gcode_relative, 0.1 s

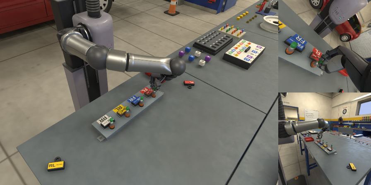R 451 23 925, 0 0 -100, -97 24 0, 4, tips 13 29 104, 21 45 105, 5 45 105, -8 34 51. Base. Camera 852 -548 1524, -49 55 -68, 72 69 4

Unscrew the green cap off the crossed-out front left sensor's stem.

G91 G1 X0.1 Y0.3 Z0.1 A0.1 B0.1 C11.4 S0.0
M100 (ring) 0.0 0.0 -2.2
